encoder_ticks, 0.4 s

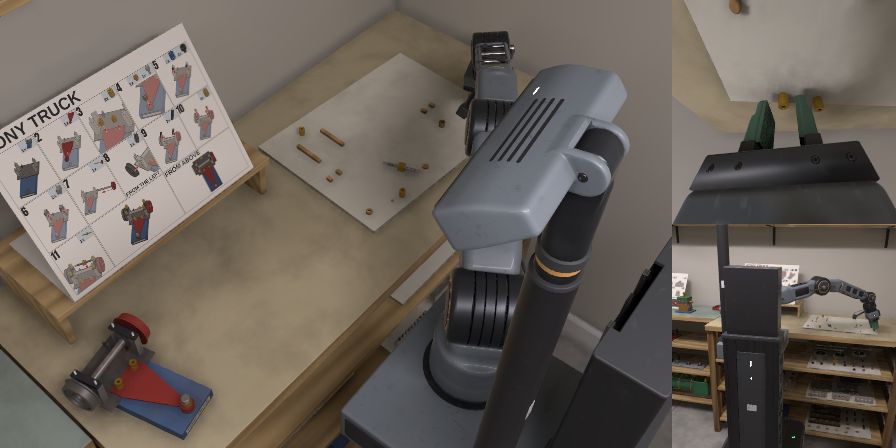R joints 59 69 41 -8 51 -159, 400 -606 42, 8 -34 -94, 97 23 0, 28. Torso joints 505. Base. Camera -185 659 1186, 41 -51 -76, -78 -63 0
2720,2829,2519,1960,2627,244,28,505,0,0,2048

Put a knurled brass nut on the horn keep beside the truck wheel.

2721,2842,2517,1959,2616,247,24,505,0,0,2048
